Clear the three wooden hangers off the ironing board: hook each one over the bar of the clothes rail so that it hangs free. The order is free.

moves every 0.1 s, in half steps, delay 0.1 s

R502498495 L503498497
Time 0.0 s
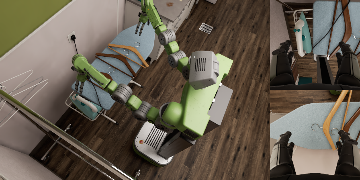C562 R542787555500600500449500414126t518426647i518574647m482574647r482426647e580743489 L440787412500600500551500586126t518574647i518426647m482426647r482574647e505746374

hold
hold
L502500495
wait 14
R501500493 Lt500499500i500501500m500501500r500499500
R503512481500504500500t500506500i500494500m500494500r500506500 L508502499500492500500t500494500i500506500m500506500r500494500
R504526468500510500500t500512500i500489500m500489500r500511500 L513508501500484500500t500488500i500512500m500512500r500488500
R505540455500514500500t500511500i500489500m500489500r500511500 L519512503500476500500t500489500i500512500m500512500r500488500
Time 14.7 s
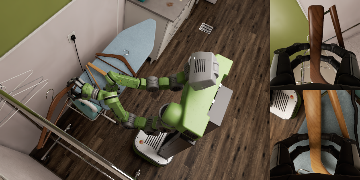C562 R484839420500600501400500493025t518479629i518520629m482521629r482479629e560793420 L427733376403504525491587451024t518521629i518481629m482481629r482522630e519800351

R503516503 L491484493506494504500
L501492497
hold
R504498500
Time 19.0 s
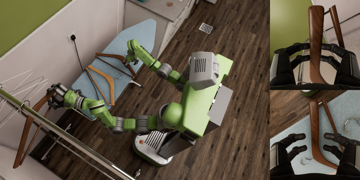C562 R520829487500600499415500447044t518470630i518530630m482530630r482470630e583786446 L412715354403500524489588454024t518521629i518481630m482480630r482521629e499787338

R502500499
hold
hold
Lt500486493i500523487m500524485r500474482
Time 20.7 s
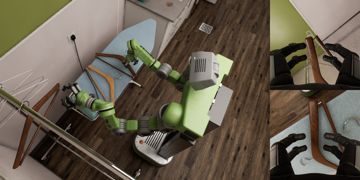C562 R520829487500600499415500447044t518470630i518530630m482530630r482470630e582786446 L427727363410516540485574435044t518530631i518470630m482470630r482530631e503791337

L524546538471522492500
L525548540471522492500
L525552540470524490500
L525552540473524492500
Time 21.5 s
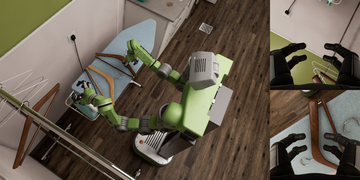C562 R520829487500600499415500447044t518470630i518530630m482530630r482470630e582786446 L438751380431547554464543417044t518530631i518470630m482470630r482530631e506794342

L530556537473526492500
L532556537474526493500
L531558535474526493500
L533558534474526493500
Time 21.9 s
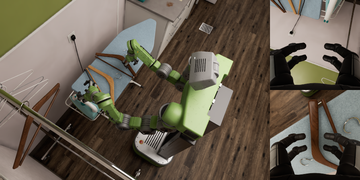C562 R520829487500600499415500447044t518470630i518530630m482530630r482470630e582786446 L445765389444562555450529418044t518530631i518470630m482470630r482530631e510796347

L534556536474526493500
L536556535474526493500e521504524
L537556533474526493500
L537558533474526493500
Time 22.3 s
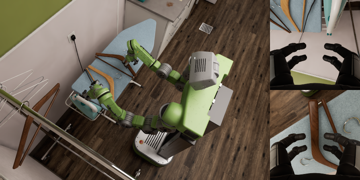C562 R520829487500600499415500447044t518470630i518530630m482530630r482470630e582786446 L452778396458575551436516425044t518530631i518470630m482470630r482530631e515797352

L537558533474528493500
L539556532475528493500
L539556532475526493500
L538556530475526493500
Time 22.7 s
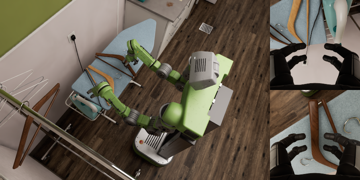C562 R520829487500600499415500447044t518470630i518530630m482530630r482470630e582786446 L461792403472586543422506438044t518530631i518470630m482470630r482530631e523796355

L540556529475528493500
L542556528476528495500
L542556528476528495500
L542556528475528493500
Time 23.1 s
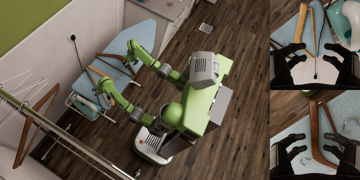C562 R520829487500600499415500447044t518470630i518530630m482530630r482470630e582786446 L468803409483593531412500453044t518530631i518470630m482470630r482530631e530794359

L541556527477528492500
L540556525478526494500
L542554524478526494500
L539548523481524495500
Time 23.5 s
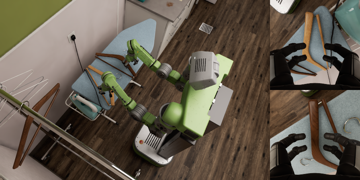C562 R520829487500600499415500447044t518470630i518530630m482530630r482470630e582786446 L478818415494599514403498475044t518530631i518470630m482470630r482530631e534793363

L534542519483522494500
L526532515487518494500
L520524511490512497500
L513512506495506498500
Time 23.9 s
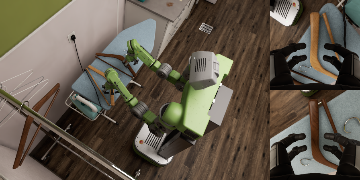C562 R520829487500600499415500447044t518470630i518530630m482530630r482470630e582786446 L485827419500600502400500490044t518530631i518470630m482470630r482530631e537792367

Le510460492
L501498497
L501498497501500502500
hold
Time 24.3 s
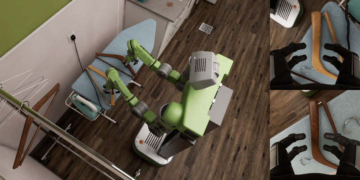C562 R520829487500600499415500447044t518470630i518530630m482530630r482470630e582786446 L486828420501600501400501492044t518530631i518470630m482470630r482530631e537792368

hold
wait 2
L498500496
L498500494
hold
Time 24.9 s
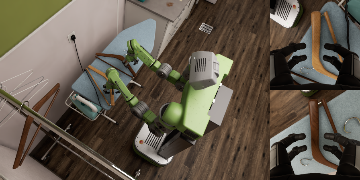C562 R520829487500600499415500447044t518470630i518530630m482530630r482470630e582786446 L486828420500600501400500492044t518530631i518470630m482470630r482530631e537792368

hold
hold
R502520499 L502522495
R502542499 L503548492498498501500e506520493
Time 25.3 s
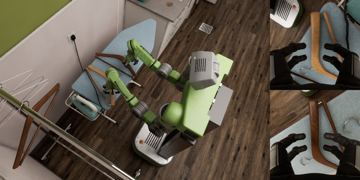C562 R520829487500600499415500447044t518470630i518530630m482530630r482470630e582786446 L486828420500600501400500492044t518530631i518470630m482470630r482530631e537792368

R500552500503500501500e500520500 L501558493e507520491
R501550502e501532497 L502554495e503510497
R502542499 L502544495
R502530499 L503532497
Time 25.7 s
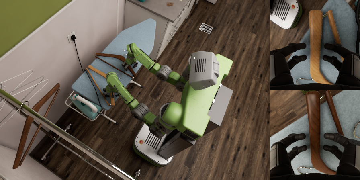C562 R520841487500600500415500447044t518470630i518530630m482530630r482470630e583792445 L486841418500600500400500491044t518530631i518470630m482470630r482530631e539796366

R501514497 L501516497
L501504497500500500500
hold
hold
Rt500504500i500498500m500497500r500502500 Lt500495500i500502501m500502501r500498501
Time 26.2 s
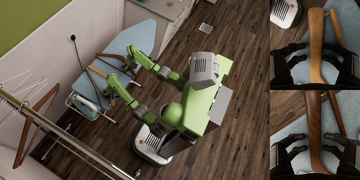C562 R520844487500600500415500447044t518470630i518530630m482530630r482470630e583795445 L486844418500600500400500491044t518530631i518470630m482470630r482529630e539799365

Rt500506500i500495500m500495500r500505500 Lt500493500i500505500m500505500r500495500
hold
Ri500495500m500495500r500505500 Li500505500m500505500r500495500
Rt500502500i500495500m500495500r500504500 Lt500503500i500505500m500505500r500495500
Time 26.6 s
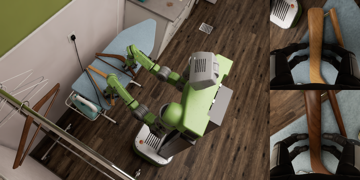C562 R520844487500600500415500447035t518475630i518526630m482526630r482474630e583795445 L486844418500600500400500491034t518524631i518474630m482473630r482526630e539799365

Ri500495500m500495500r500504500 Lt500504500i500505500m500505500r500495500
Rt500499500i500495500m500500501r500505500 Li500502500m500505500r500500501
Rt500501499i500495498m500495498r500505498 Lt500497499i500505498m500505498r500494498
R502500499t500509495i500485492m500483491r500516492 Lt500488495i500516492m500516492r500483492
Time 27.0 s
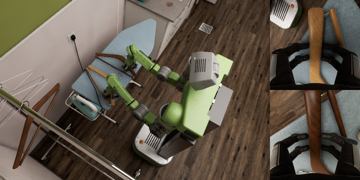C562 R520844487500600500415500447030t518476630i518522631m482523631r482477631e583795445 L486844418500600500400500491034t518527631i518478631m482478631r482524631e539799365

Rt500516491i500475484m500474484r500526484 Lt500482491i500525485m500525485r500473484
Rt500517491i500474483m500473483r500528483 L502500499t500483491i500526483m500526483r500471482
Ri500475485r500527484 Li500525485m500525484r500472483
Ri500476486m500475485 Lt500485493m500525485r500473484
hold
R501496497 L502498499
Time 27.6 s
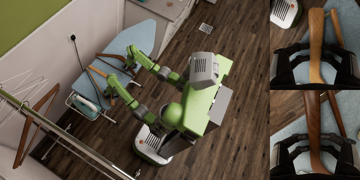C562 R520844487500600500415500447025t518478629i518519629m482520629r482478629e583795445 L486844418500600500400500491025t518521629i518480629m482480629r482522629e539799365

R501486497 L502486499
R500472500 L501472497
R502464499 L501460497
R501462497 L502454499
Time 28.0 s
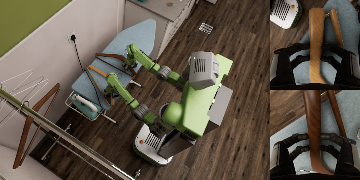C562 R520841488500600500415500447025t518478629i518519629m482520629r482479629e583793445 L486841418500600499400500491025t518521629i518481629m482480629r482521629e539797366

R501476497 L502454499
L501460497
R502496499 L499476498
hold
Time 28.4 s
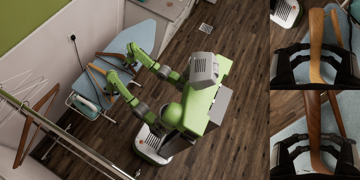C562 R520837487500600500415500447025t518478629i518519629m482520629r482479629e583791445 L486832418500600499400500491025t518521629i518481629m482480629r482521629e539792366

hold
hold
hold
L503498497503500501500
hold
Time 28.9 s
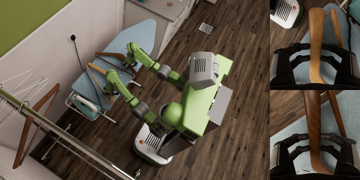C562 R520836487500600500415500447025t518478629i518519629m482520629r482479629e583791445 L486832418500600499400500491025t518521629i518481629m482481629r482521629e538791367

hold
hold
L504492494505494502500t500485491i500524486
L508486488510488504500
L510480481516482507500e519510473
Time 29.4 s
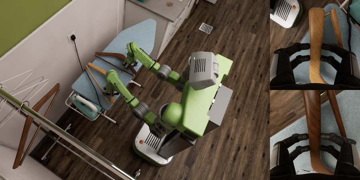C562 R520836488500600500415500447025t518478629i518519629m482520629r482479629e583791445 L486831418500600501401500489025t519521629i518481629m482481629r482521629e539792366

L511476478517480506500
L510472477520476507500
L511472474523474508500
R501498497 L511470474525474507500
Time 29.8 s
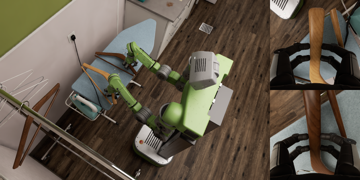C562 R520836487500600500415500447025t518478629i518519629m482520629r482479629e583790445 L488826414494599513404498474025t519521629i518481629m482480629r482521629e544795358

L510470472523472508500
L508468473523472508500
L507468474523472508500
L507466474525474507500
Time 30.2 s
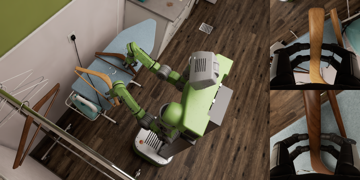C562 R520836487500600500415500447025t518478629i518519629m482520629r482479629e583790445 L489820409484595528411499454025t519521629i518481629m482480629r482521629e550802351

L505466474525474507500
L502464473525474507500
L499462472525474507500
L496460474525474507500
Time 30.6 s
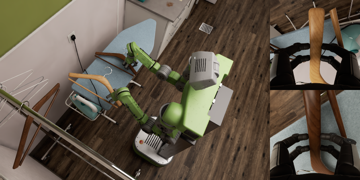C562 R520836487500600500415500447025t518478629i518519629m482520629r482479629e583790445 L490812404472587541423504437025t519521629i518481629m482481629r482521629e556808345

L494458474523474508500
L491456473525474507500
L489456472525474507500
L485454474525474507500
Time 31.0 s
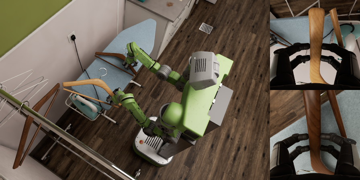C562 R520836487500600500415500447025t518478629i518519629m482520629r482479629e583790445 L488803398459577549436514424025t519521629i518481629m482481629r482521629e559812342

L483452474525474507500
L479450474525476509500
L477448475525476509500
L474446474526476507500
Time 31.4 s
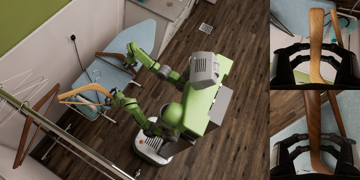C562 R520836487500600500415500447025t518478629i518519629m482520629r482479629e583790445 L483793393445565553451527417025t519521629i518481629m482481629r482521629e559814340

L472446475526476507500
L470442473527476508500
L468442474527476508500
L464440476525476509500
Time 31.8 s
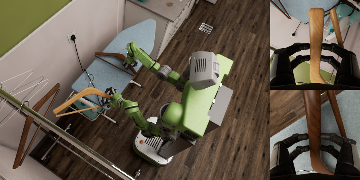C562 R520836487500600500415500447025t518478629i518519629m482520629r482479629e583790445 L476780387433551554465542416025t519521629i518481629m482481629r482522629e555815341

R500496496 L462438475525476509500
R492496481 L460436475527476508500
R484496466 L458436476527476508500
R476494451 L455434475527478508500
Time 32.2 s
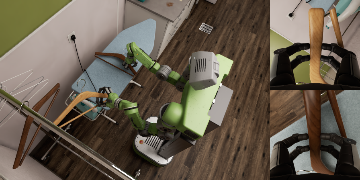C562 R519836486500600500415500447025t518478629i518519629m482520629r482479629e582790445 L467767382421536549477558421025t519521629i518481629m482481629r482522629e547814342

R471494440 L455432473528478510500
R465494430 L455430473528478510500
R461494425 L453430476528478510500
R463496429 L452430478527478508500
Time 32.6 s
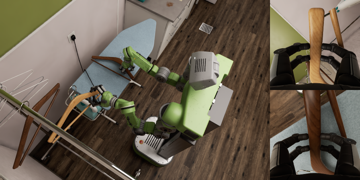C562 R512836473500600500415500447025t518478629i518519629m482520629r482479629e580791440 L456751376411521541486573433025t519521629i518481629m482481629r482522629e537810344

R467504436 L455432479527480508500
R479522454 L459438480525482509500
R489532474i500476487m500475484 L465444482521484509500
R498532490 L473454487516486507500
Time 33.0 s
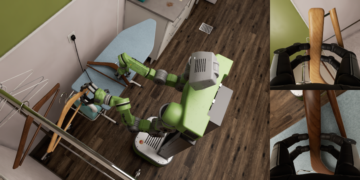C562 R505838460501600501415501447025t518478629i518519629m482520629r482479629e576792435 L444737371405509531491585448025t519521629i518481629m482481629r482522629e527805346

R501526497 L481464490512490504500
R504514498 L491478495506494504500
hold
hold
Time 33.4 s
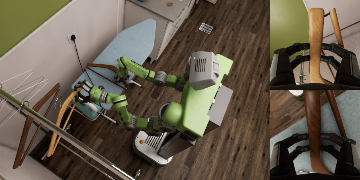C562 R504844458500600500415500447025t518478629i518519629m482520629r482479629e576796434 L439729369403503524492589456025t519521629i518481629m482481629r482522629e522801348

R503498501
hold
hold
R503500501
R503500503 L505498502
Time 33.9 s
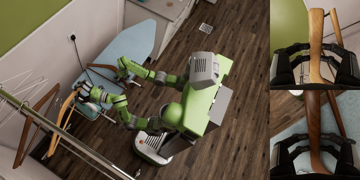C562 R504844458500600500415500447025t518478629i518519629m482520629r482479629e576796435 L439729369403503524492589456025t519521629i518481629m482481629r482522629e522801348

hold
hold
L504498500497500499500
hold
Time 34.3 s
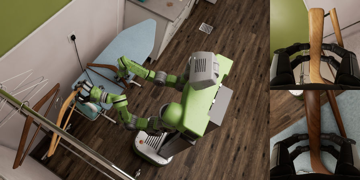C562 R504844459500600500415500447025t518478629i518519629m482520629r482479629e576796435 L439729369403503524492589456025t519521629i518481629m482481629r482522629e522801348

Rt500508496i500487495m500486494r500514494 L500486496
R502498499t500500499i500499500m500499500r500501500 L495466487497502499500
R502496499t500499500i500501500m500501500r500499500 L491448478496504495500
Rt500499500m500501500 L491436471498506494500
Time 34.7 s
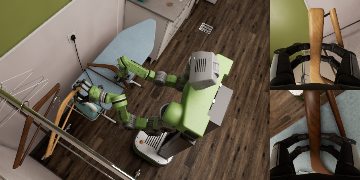C562 R504843459500600500415500447027t518477629i518520630m482521630r482477630e576796435 L438725367403505524493589455025t519521629i518481629m482481629r482522629e519798348

R503484501t500498500i500501500m500501500r500499500 L489430468498506494500
R505460502t500497500i500502500m500502500r500498500 L488426466497504493500
R515438511t500493500i500508500m500507500r500494500 L488430466495504493500
R531428528t500495501i500508500m500507500 L488440466497504497500
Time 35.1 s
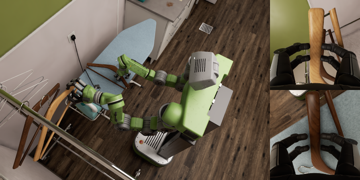C562 R504838459500600501415500447031t518475629i518522630m482523630r482476630e576794435 L435710360405510528496588454025t519521629i518481629m482481629r482522629e508782342

R550436549 L488458466497502499500
R568458565m500503501r500498501 L486480467
R577472577 L486496471500500500500
R580478580 L488506475
